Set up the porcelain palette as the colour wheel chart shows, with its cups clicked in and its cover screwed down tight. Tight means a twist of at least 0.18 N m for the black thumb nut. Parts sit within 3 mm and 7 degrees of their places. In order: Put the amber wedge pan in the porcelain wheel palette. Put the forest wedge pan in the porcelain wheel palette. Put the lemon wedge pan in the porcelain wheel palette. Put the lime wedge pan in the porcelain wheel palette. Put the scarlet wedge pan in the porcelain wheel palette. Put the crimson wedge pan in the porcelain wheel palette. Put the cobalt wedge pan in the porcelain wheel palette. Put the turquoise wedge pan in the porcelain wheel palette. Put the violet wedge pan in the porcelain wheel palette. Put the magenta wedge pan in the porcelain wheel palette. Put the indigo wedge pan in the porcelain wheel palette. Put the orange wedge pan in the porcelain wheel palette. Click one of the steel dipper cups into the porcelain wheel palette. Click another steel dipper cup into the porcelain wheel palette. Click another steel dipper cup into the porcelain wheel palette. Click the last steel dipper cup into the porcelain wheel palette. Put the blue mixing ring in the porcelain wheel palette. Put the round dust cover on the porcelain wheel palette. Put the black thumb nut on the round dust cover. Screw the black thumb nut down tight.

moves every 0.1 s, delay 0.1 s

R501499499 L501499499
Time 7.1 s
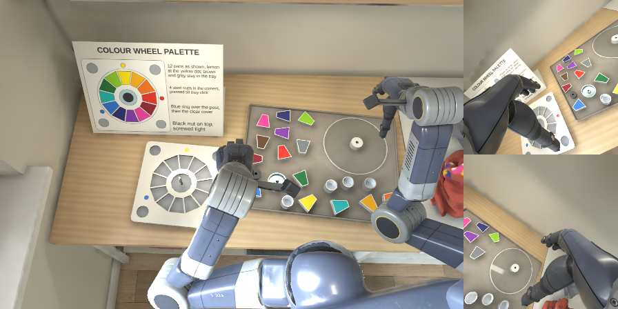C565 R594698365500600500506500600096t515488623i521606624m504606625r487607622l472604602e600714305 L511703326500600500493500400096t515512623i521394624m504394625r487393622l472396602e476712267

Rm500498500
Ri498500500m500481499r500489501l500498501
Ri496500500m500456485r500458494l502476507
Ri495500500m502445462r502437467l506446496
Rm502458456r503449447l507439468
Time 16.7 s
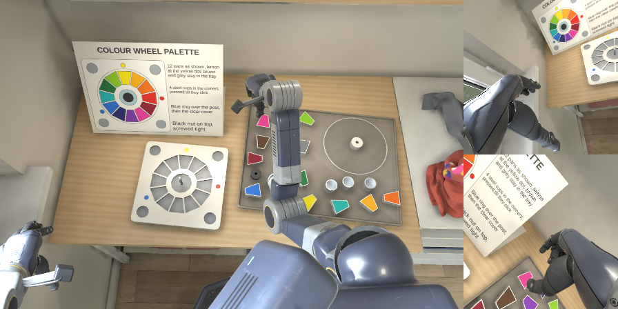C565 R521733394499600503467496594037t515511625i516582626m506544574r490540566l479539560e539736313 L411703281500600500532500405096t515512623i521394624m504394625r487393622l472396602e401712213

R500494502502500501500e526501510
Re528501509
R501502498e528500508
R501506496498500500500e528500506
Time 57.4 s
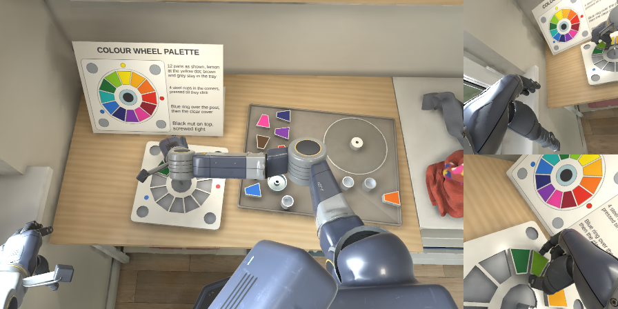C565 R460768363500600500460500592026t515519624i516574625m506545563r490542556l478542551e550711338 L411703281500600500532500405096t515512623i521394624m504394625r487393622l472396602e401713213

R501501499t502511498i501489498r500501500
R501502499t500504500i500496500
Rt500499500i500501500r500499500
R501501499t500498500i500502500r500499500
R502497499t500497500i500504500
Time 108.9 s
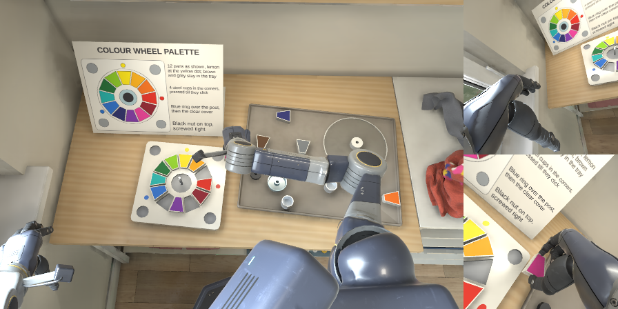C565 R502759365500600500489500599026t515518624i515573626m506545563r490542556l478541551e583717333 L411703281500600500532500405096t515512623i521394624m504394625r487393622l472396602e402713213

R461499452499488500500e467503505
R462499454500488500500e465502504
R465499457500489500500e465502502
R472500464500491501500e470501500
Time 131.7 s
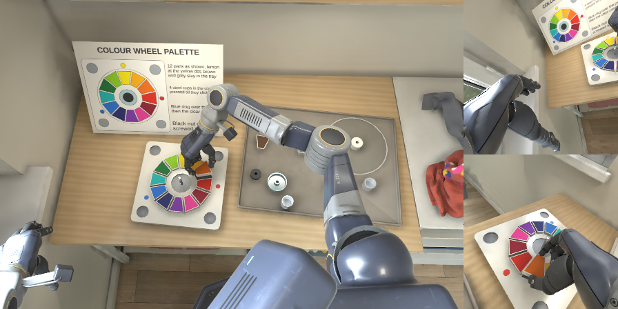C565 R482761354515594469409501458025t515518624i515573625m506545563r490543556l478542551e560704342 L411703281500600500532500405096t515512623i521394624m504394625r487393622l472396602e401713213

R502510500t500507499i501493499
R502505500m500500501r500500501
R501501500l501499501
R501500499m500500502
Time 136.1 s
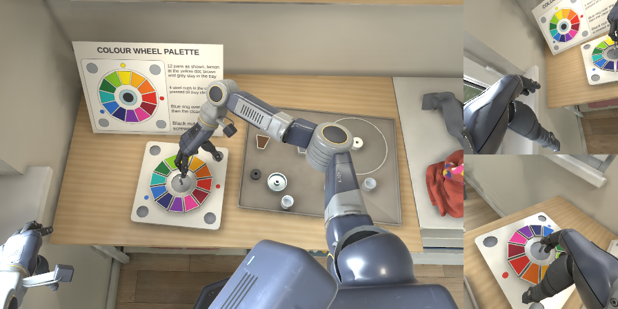C565 R482755354514594469409500459096t515488623i523604625m505599627r490540566l479539559e562702343 L411703281500600500532500405096t515512623i521394624m504394625r487393622l472396602e401713213

Rm502508499
R502499499t500503501i500496501m501496500
R506499499t500511501i500488500m500488500
R513499498501499500500
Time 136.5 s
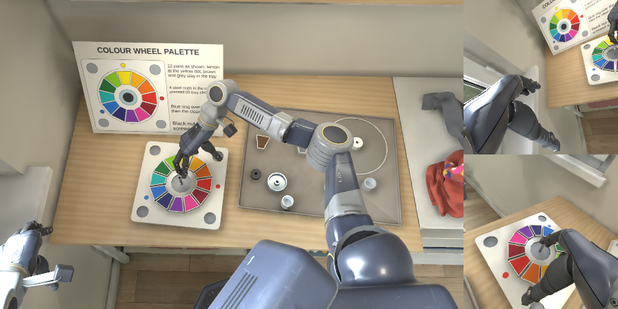C565 R483755354514594469409500459096t515490624i523601626m507603626r490540566l479539559e562702343 L411703281500600500532500405096t515512623i521394624m504394625r487393622l472396602e401713213

R524499496503497501500t500513500i500493499m500489500
R535500495503496502500t500511500i500491499m500488500e533502497
R546500494504495502500t500513500i500488500m500488500e543502493
R554499493505494503500t500513500i500488500m500488500e548503489
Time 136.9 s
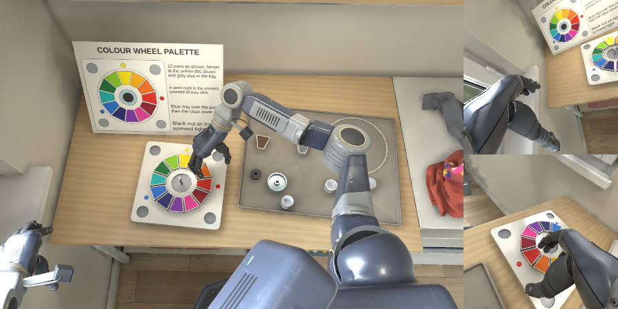C565 R497755353514596475411501454062t515507624i523585625m506584625r490540566l479539559e577704341 L411703281500600500532500405096t515512623i521394624m504394625r487393622l472396602e402713213

R559499492505493503500t500503500i500499500m500499500e550504484
R561499492504493503500t500507500i500498500m500497500r500500499l500500499e549504479
R561499492505493503500t500503500i500496500m500497500r500500501l500500501e547504475
R561499492505493503500i500495500r500500501e545502472
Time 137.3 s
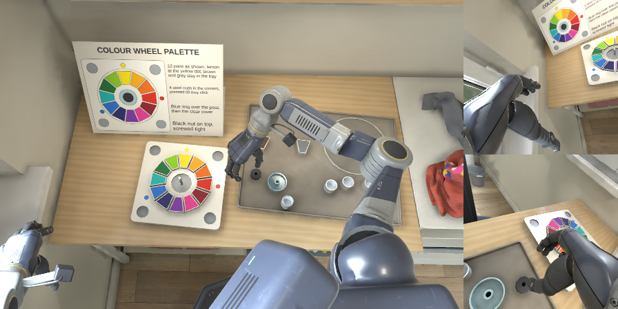C565 R520755350511598483415500447051t515515624i523581625m506580625r490540565l479539559e594705335 L411703281500600500533500405096t515512623i521394624m504394625r487393622l472396602e402713213

R561500492504493503500t500503500i500498500l501500500e541500470
R561500492504493503500t501509499i500496500m500495499r500500498l500500498e538499467
R561500493505493504500t500502500i500498500m500498500r500500499l500500499e535499465
R561501493504493504500t500498500i501500500m500501500r500500501l500500501e531499464
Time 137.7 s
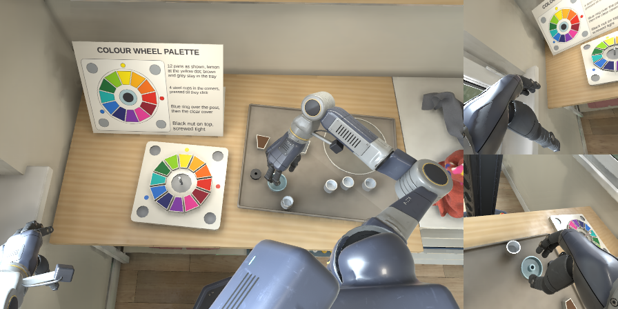C565 R549755347506600492422500437037t515522624i523574625m506574625r490540565l479539558e617706317 L411703281500600500532500405096t515512623i521394624m504394625r487393622l472396602e402713213

R559506493504493503500i500502500r500500501e525500465
R555511493504493503500e520500468
R546514494503494503500
R536513495502496502500
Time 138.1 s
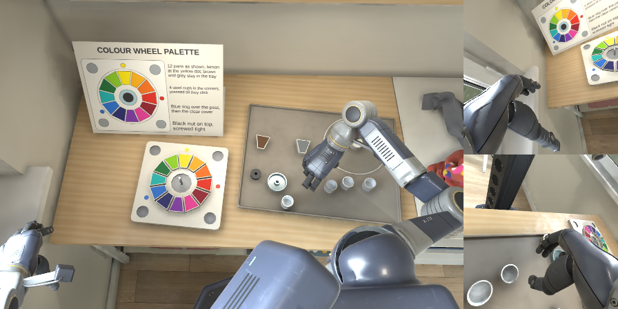C565 R572759344501600499429500430044t515518624i523576625m506577625r490540566l479539560e626706302 L411703281500600500532500405096t515512623i521394624m504394625r487393622l472396602e401713214

R523509497501498501500
R513505498
R506502499500499500500
hold
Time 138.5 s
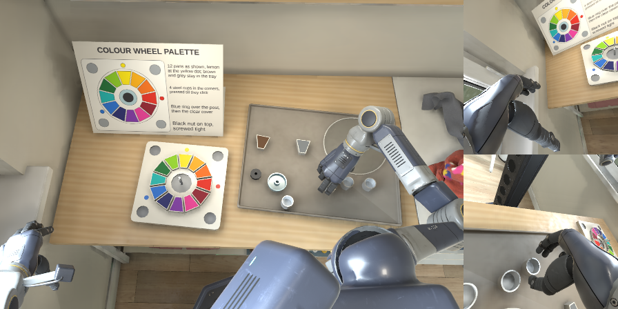C565 R579762344499600500430499428044t515517624i523576625m506577625r490540566l479539560e628707298 L411703281500600500532500405096t515512623i521394624m504394625r487393622l472396602e401713214

hold
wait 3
R499500499
hold
hold
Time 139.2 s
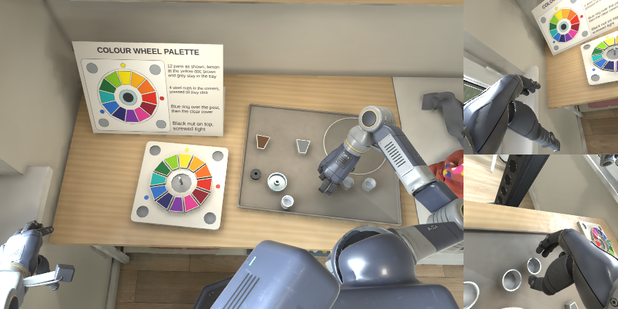C565 R579762344500600500430499428044t515517624i523576625m506577625r490540566l479539560e628707299 L411703281500600500532500405096t515512623i521394624m504394625r487393622l472396602e401713214

R500499500
hold
hold
R501501499
R501502499
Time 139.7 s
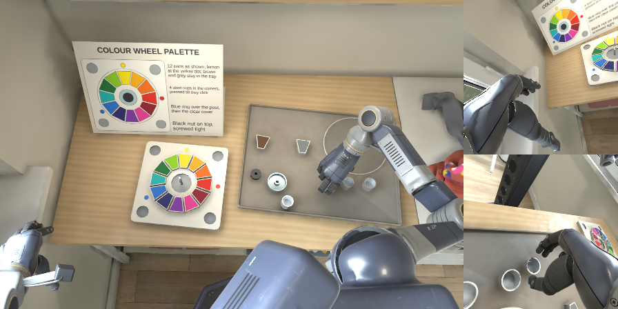C565 R579762344500600500430499428044t515517624i523576625m506577625r490540566l479539560e628707299 L411703281500600500532500405096t515512623i521394624m504394625r487393622l472396602e401713214

R501506499
R501509499t500505500i500496500m500496500
R501509499i500489500m500489500
R501507500t500505500
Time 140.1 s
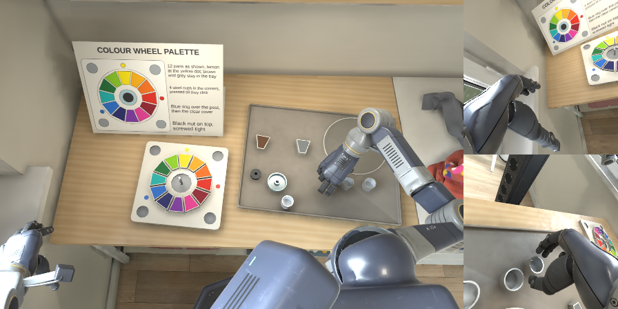C565 R579766344500600500430499428037t515521624i523572625m506572625r490540566l479539560e627709298 L411703281500600500532500405096t515512623i521394624m504394625r487393622l472396602e401713214

Rt500504500i500495500m500495500
Rt500504500i500498500m500498500
Rt500503499i500498499m500498499l500500499
R500500499t501509498i500494499m500495498r500500498l500500498
Rt501515496i499491498m500492497r500500497l501500497
Rt501516496i499492498r500500497
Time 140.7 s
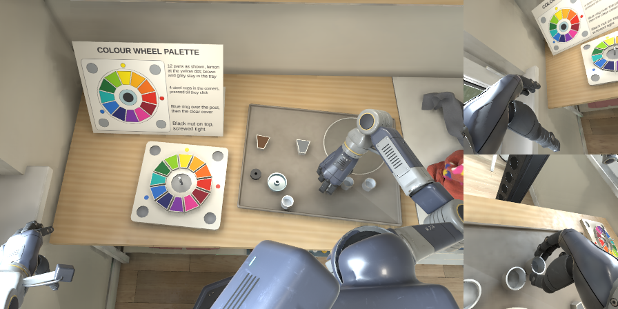C565 R579767344500600500430499428027t515524624i524566625m506566625r490540565l478539559e627709298 L411703281500600500532500405096t515512623i521394624m504394625r487393622l472396602e401713214

Rt501517496i499491498m500491498r500500497l501501497
Rr500500497
Rr500500497l500500498
Rm499492497r500500497l500500498
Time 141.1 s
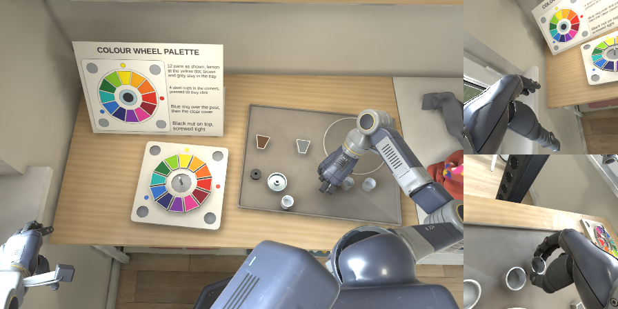C565 R579767344500600500430499428026t515524624i524565626m507565625r490540561l479540555e627709298 L411703281500600500532500405096t515512623i521394624m504394625r487393622l472396602e401713214

hold
R500498499t502517496r500501497l500501498
R500490499e503493501
R500481499e504489502
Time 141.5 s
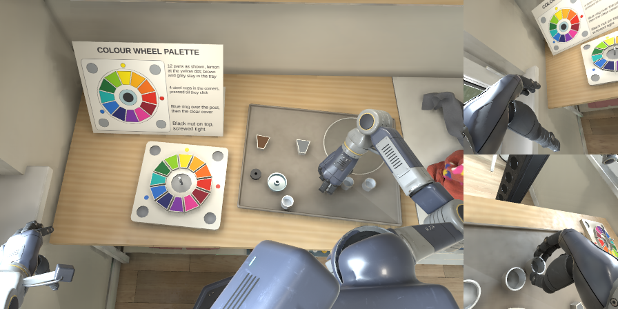C565 R579766344500600500430499428026t515524624i524565626m506565625r490540558l479540553e627709298 L411703281500600500532500405096t515512623i521394624m504394625r487393622l472396602e401713214

R501475499r499501499l500501498e504488502
R499474499
R494483501
R486493503r500502499
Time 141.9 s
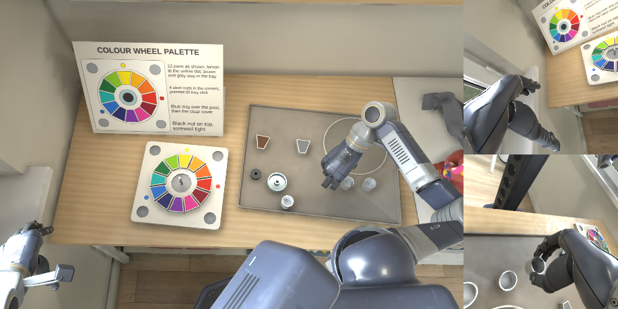C565 R578756344500600500430500428026t515524624i524565626m506565625r490541557l478542551e629704299 L411702281500600500532500405096t515512623i521394624m504394625r487393622l472396602e402713214

R475499507
R464500510
R452500513500500499500e480501533
R444499516e474499539
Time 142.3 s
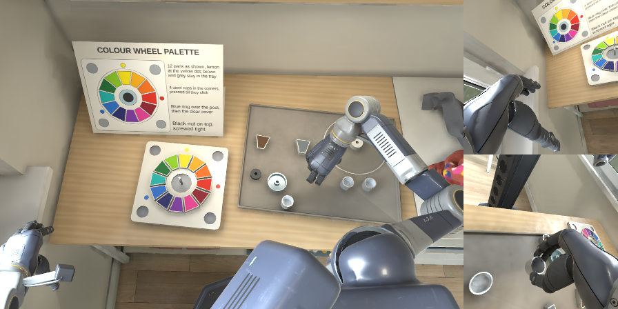C565 R566756348500600499430499428026t515524624i524565626m506565625r490543556l478542551e625705306 L411702281500600500532500405096t515512623i521394624m504394625r487393622l472396602e402713214

R440499517e468501540
R438499517e464500539
R438500517e459498538
R438499517e455497535
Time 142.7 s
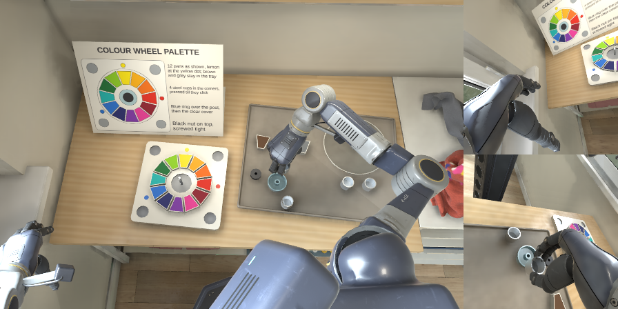C565 R539755356501600499431500428026t515524624i524565626m506565625r490543556l478542551e611705323 L411703281500600500532500405096t515512623i521394624m504394625r487393622l472396602e401713214

R438499517e451496532
R439499517501500500500e448495528
R442500517e446494524
R447500516e447493518
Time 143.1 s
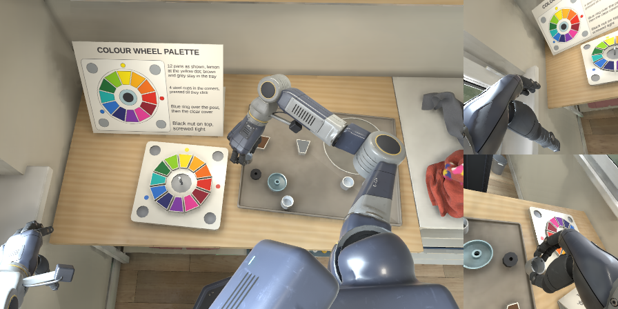C565 R513755363502600499431500428026t515524624i524565626m506565625r490543556l478542551e590703337 L411703281500600500532500405096t515512623i521394624m504394625r487393622l472396602e402713213

R457505513e454497511
R468510509e463499506
R482513506i498491497
R492513503
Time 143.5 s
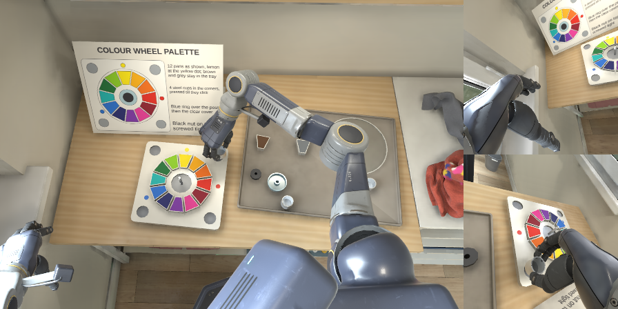C565 R494759368502600499431500428026t515524624i524565626m506565625r490543556l478542551e568702343 L411703281500600500532500405096t515512623i521394624m504394625r487393622l472396602e402713213

R499510501500500500500
R501506500
hold
R501500499
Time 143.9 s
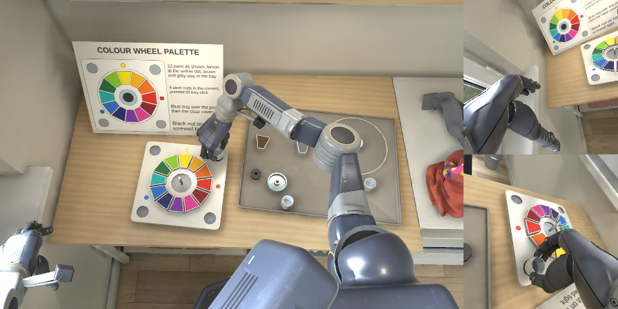C565 R494763369502600499431500428026t515524624i524565625m506565625r490543556l478542551e566703343 L411703281500600500532500405096t515512623i521394624m504394625r487393622l472396602e402713213

hold
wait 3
R502499499
hold
hold
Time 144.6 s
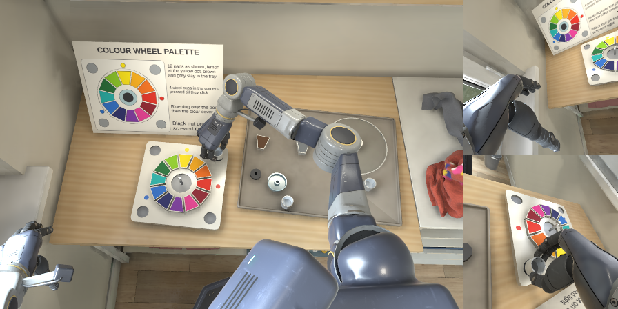C565 R494763369502600499431500428026t515524624i524565625m506565625r490543556l478542551e567703343 L411703281500600500532500405096t515512623i521394624m504394625r487393622l472396602e402713213

hold
R501500499
R501501499
R501503499
R501504499
R501505499
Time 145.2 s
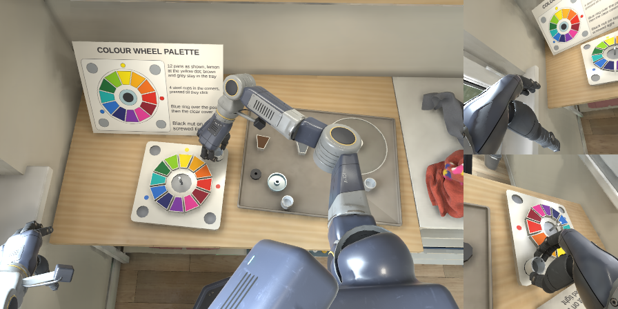C565 R494764369502600499431500428026t515524624i524565625m506565625r490543556l478542551e566704342 L411703281500600500532500405096t515512623i521394624m504394625r487393622l472396602e402713213

R501505499
R502506499
R501504499
hold
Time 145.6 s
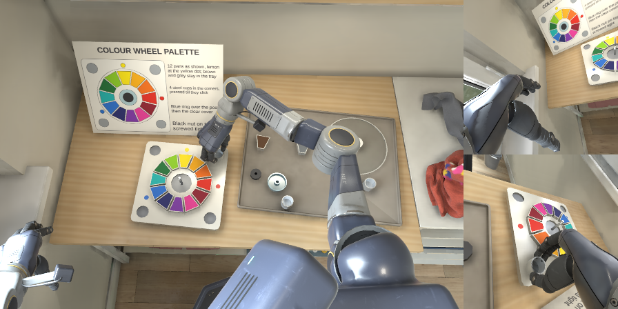C565 R494766369501600499431500428026t515524624i524564625m506565625r490543556l478542551e566704342 L411703281500600500532500405096t515512623i521394624m504394625r487393622l472396602e402713213

hold
R502500499
R502498499
R502497499
R502497499
R502497499
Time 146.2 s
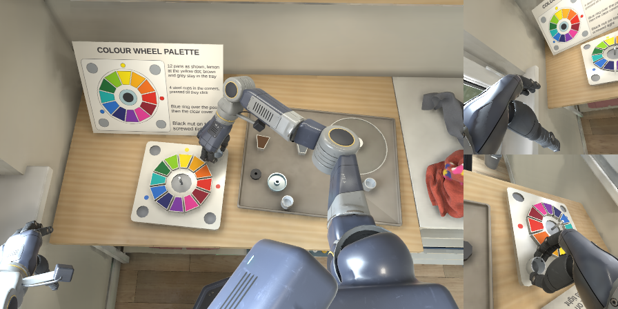C565 R494765369502600499431500428026t515524624i524564625m506565625r490543556l478542551e566704342 L411703281500600500532500405096t515512623i521394624m504394625r487393622l472396602e402713213

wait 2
R502499499t501509499i499496499m500496499
R502501499t501500500i500499500m500499500
Rt500499500i500502500m500502500
Rt500498500i500503500m500503500
Rt500497500i500504500m500504500
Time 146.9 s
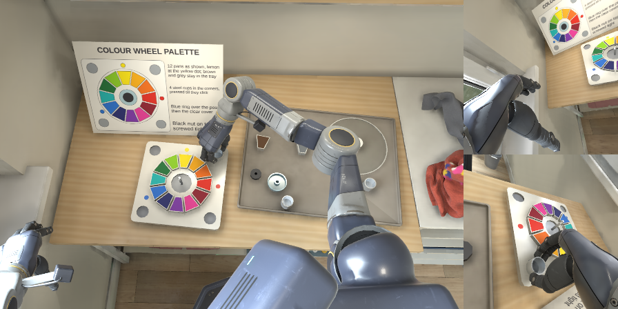C565 R494766368501600499431500428029t515522625i524565625m505566625r490543556l478542551e566705342 L411703281500600500533500405096t515512623i521394624m504394625r487393622l472396602e402713213

Rt500495500i500507500m500507500r500499502l500499501
Rt500497500i500506500m501507500r500500504l501497503
Rt500499500m501504500r500499503l501498505
Rt500501500i500502500r500498506
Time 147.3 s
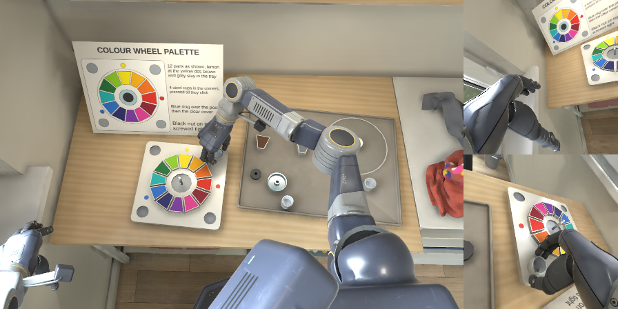C565 R494766369502600499431501428040t515518624i524572625m506573625r490542558l478540552e566705342 L411703281500600500532500405096t515512623i521394624m504394625r487393622l472396602e402713213

hold
R500494500r500500503l500501503
R501487500r500500502l500500503
R501481499r500500502l500500502
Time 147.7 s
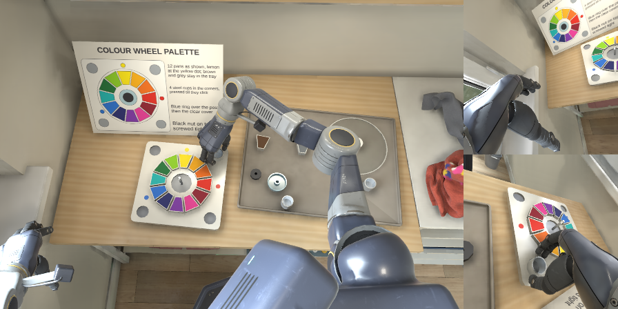C565 R494765369502600499431501428040t515519624i524574625m506574625r490541563l479539556e566704342 L411703281500600500532500405096t515512623i521394624m504394625r487393622l472396602e402713213

R503480499l500500502
R509487497r500500501l500500501e510493502
R517495496t500498500i500502500m500502500r500500501
R529498494
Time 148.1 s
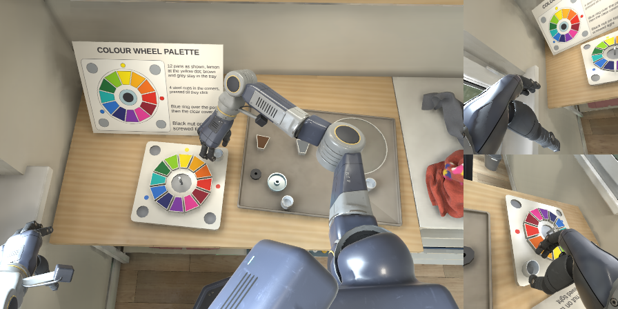C565 R496758368502600499431501428040t515519624i524574625m506574625r490541565l478539559e572702343 L411703281500600500532500405096t515512623i521394624m504394625r487393622l472396602e402713213

R540499491
R551500489e546505486
R558500488e550504481
R560499487500500501500e549504477
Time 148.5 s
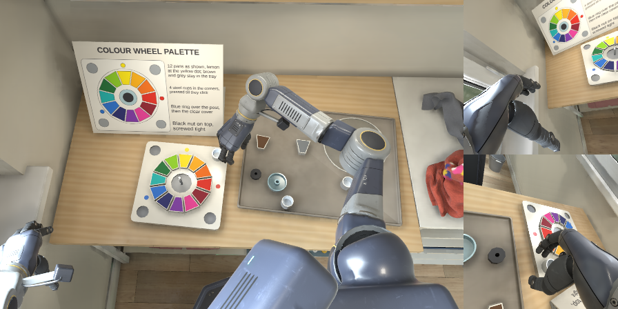C565 R515758364501600500431501428044t515517624i524576625m506576626r490541566l478539559e591704337 L411703281500600500532500405096t515512623i521394624m504394625r487393622l472396602e402713213

R561500487e546504474
R561500487e542502472
R561500487e538501470
R561499487e535500468
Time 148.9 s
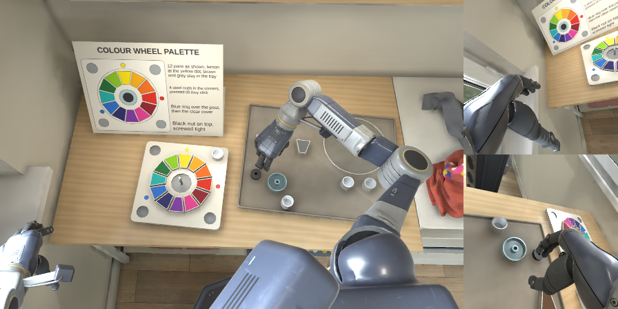C565 R538758360500600500430500428044t515517624i524576625m506576626r490541566l478539559e606705327 L411703281500600500532500405096t515512623i521394624m504394625r487393622l472396602e401713214

R561500487e531500467
R561500487e528496468
R561500487500500500500e525495468
R561500487e522494469
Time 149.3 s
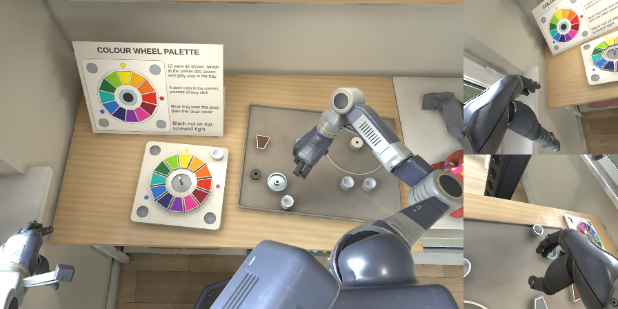C565 R568758353500600500430500428044t515517624i524576625m506576626r490541566l478539559e624704309 L411702281500600500532500405096t515512623i521394624m504394625r487393622l472396602e401713214

R560500487e520487472
R558503488e517482477
R555506489e513486480
R546508490e509490485
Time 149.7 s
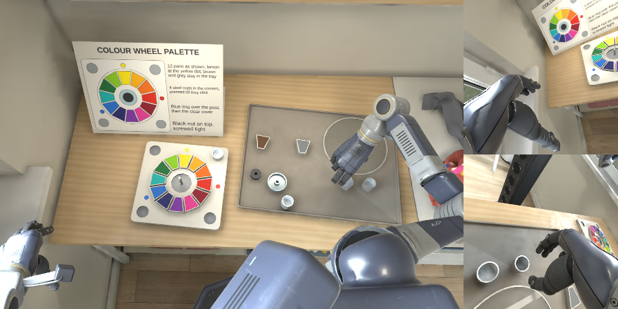C565 R593759348500600500430500428044t515517624i524576625m506576626r490541566l478539559e631699298 L411702281500600500532500405096t515512623i521394624m504394625r487393622l472396602e402713214

R535507492e507486490
R523505495e504489496
R514503497e502495497
R506501498
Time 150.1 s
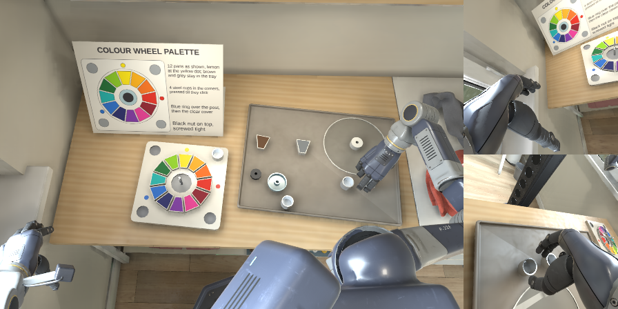C565 R607762345500600500430500428044t515517624i524576625m506576626r490541566l478539559e633695295 L411702281500600500532500405096t515512623i521394624m504394625r487393622l472396602e401713214

hold
hold
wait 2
R498500499
hold
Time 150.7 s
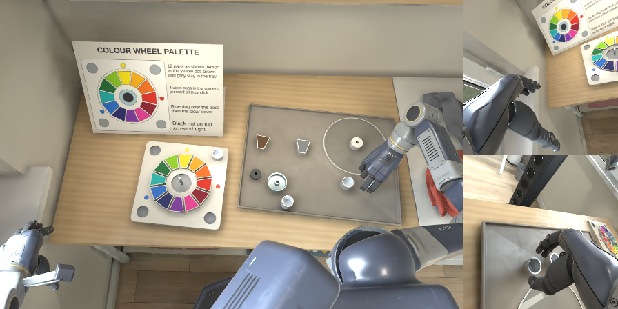C565 R608762345500600500430500428044t515517624i524576625m506576626r490541566l478539559e633695295 L411702281500600500532500405096t515512623i521394624m504394625r487393622l472396602e401713214

hold
hold
R500502500
R500504500
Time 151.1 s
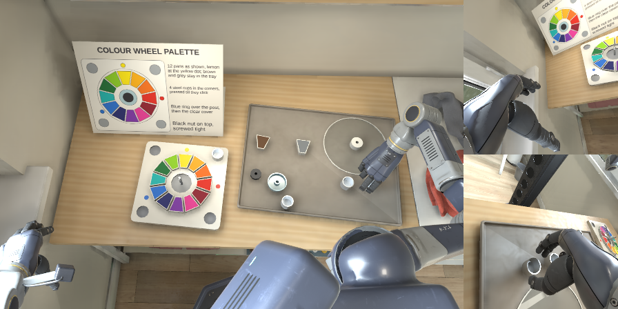C565 R608763345500600500430500428044t515517624i524576625m506576626r490541566l478539559e633695295 L411702281500600500532500405096t515512623i521394624m504394625r487393622l472396602e401713214

R500507499
R500509499t500505500i500496500m500495500
R501508499t500506500i500490500
R500505499i500495500m500495500
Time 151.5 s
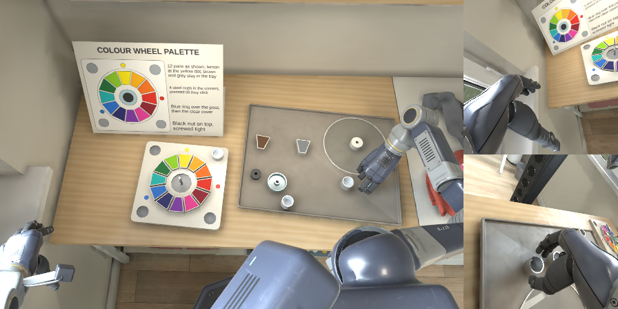C565 R608766345500600500430500428040t515519624i524574625m506574626r490541566l478539559e633697295 L411702281500600500532500405096t515512623i521394624m504394625r487393622l472396602e401713214

R500503499t500505500i500494500m500494500
Rt500504500m500494500
Rt500504500
R500499499t501505499i500497499m500498499
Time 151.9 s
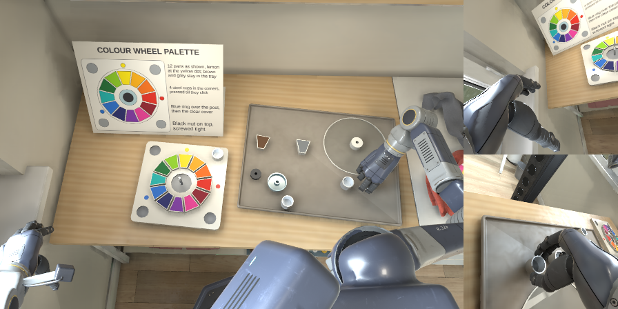C565 R608767345500600500430500428029t515524625i524568626m506568626r490541566l478539559e632698295 L411702281500600500532500405096t515512623i521394624m504394625r487393622l472396602e401713214

Rt501512497i499494498m500496498r500500497l501500498
Rt502518495i499492498m499493497
Rr500500497l501501497
Rt502517495i499490497m500492497r500500497
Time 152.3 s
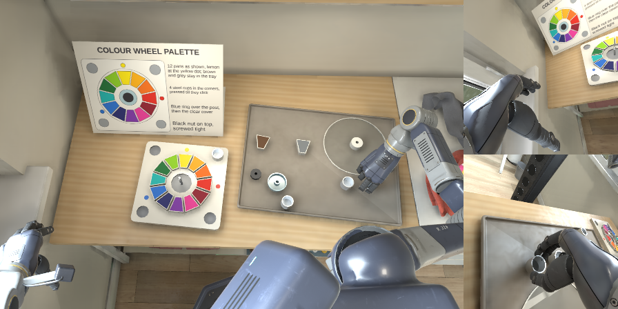C565 R608767345500600500430500428027t515526624i524568625m506567625r490540563l479539557e632698295 L411702281500600500532500405096t515512623i521394624m504394625r487393622l472396602e401713214

Rt501516496r500500497l501500498
Ri498489497r500500497l500500498
R500498499
R500491499i498490498r500500497l500500498
